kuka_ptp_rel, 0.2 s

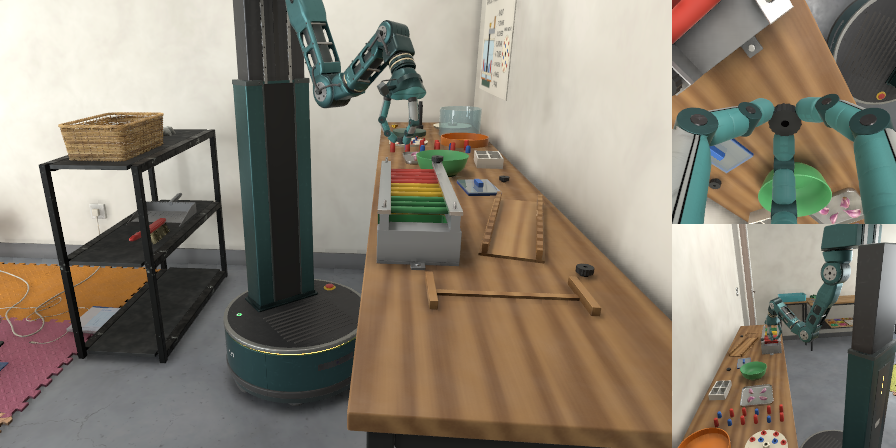R joints -7 19 110 -13 -91 -165, 514 33 144, 0 0 -100, -98 22 1, 22, tips 0 -18 152, 17 10 152, -17 10 152. Torso joints 712. Base. Camera 1455 -784 355, -79 52 -33, 55 83 -1

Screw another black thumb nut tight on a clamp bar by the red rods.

PTP_REL {A1 6.61, A2 3.85, A3 -4.24, A4 2.31, A5 0.57, A6 -2.32}
GRIP(7.0)
